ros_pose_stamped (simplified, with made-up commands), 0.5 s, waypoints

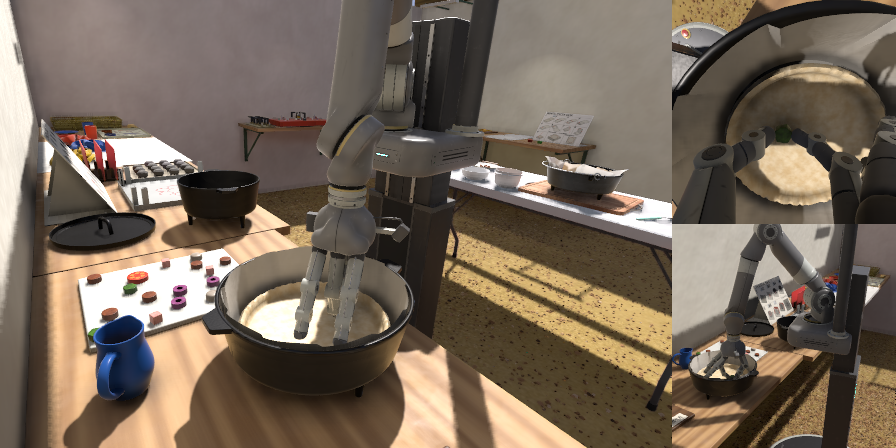R 397 211 84, 2 2 -100, 86 50 3, 21, tips 0 -24 175, 30 121 161, 0 20 178, -30 117 163. Base. Camera 810 601 439, -66 -66 -35, -72 70 5
pose: {position: {x: 0.3973, y: 0.2111, z: 0.0843}, orientation: {x: 0.498, y: 0.867, z: 0.013, w: 0.006}}
gripper: {position: 0.0206}
thumb: {thumb_x: 0.0000, thumb_y: -0.0240, thumb_z: 0.1754}
index: {index_x: 0.0303, index_y: 0.1208, index_z: 0.1605}
middle: {middle_x: 0.0000, middle_y: 0.0200, middle_z: 0.1777}
ring: {ring_x: -0.0303, ring_y: 0.1170, ring_z: 0.1627}
base: {forward: 0.0000, left: 0.0000, turn_left: 0.000}

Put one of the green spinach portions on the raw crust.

pose: {position: {x: 0.3971, y: 0.2114, z: 0.0682}, orientation: {x: 0.497, y: 0.867, z: 0.015, w: 0.007}}
gripper: {position: 0.0176}
thumb: {thumb_x: 0.0000, thumb_y: -0.0230, thumb_z: 0.1749}
index: {index_x: 0.0303, index_y: 0.1217, index_z: 0.1601}
middle: {middle_x: 0.0000, middle_y: 0.0187, middle_z: 0.1773}
ring: {ring_x: -0.0303, ring_y: 0.1170, ring_z: 0.1626}
